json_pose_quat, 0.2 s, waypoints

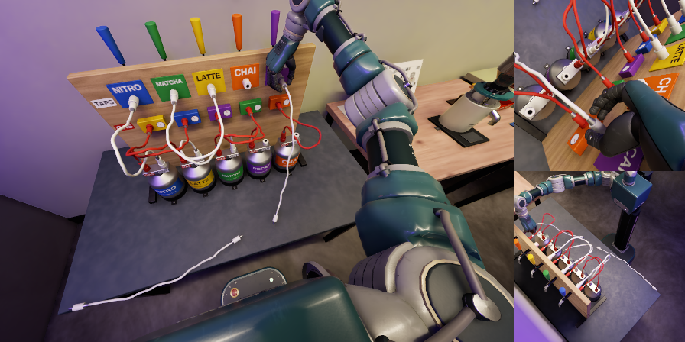R 662 -278 389, 17 -33 -93, -8 93 -35, 22, tips 19 29 124, 28 67 125, 10 66 125, -10 41 58, -22 41 52. Base. Head -16 56. Camera 123 -24 719, 53 -15 -83, -28 -96 0
{"arm": {"position": [0.662, -0.278, 0.389], "rotation": [0.080, -0.053, 0.980, -0.174], "gripper": 0.022, "thumb": [0.019, 0.029, 0.124], "index": [0.028, 0.067, 0.125], "middle": [0.010, 0.066, 0.125], "ring": [-0.010, 0.041, 0.058], "little": [-0.022, 0.041, 0.052]}, "base": [0.000, 0.000, 0.000], "head": [-0.283, 0.978]}

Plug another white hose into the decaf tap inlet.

{"arm": {"position": [0.662, -0.279, 0.389], "rotation": [0.079, -0.053, 0.980, -0.174], "gripper": 0.024, "thumb": [0.016, 0.028, 0.124], "index": [0.025, 0.066, 0.125], "middle": [0.007, 0.066, 0.126], "ring": [-0.010, 0.041, 0.063], "little": [-0.022, 0.041, 0.056]}}
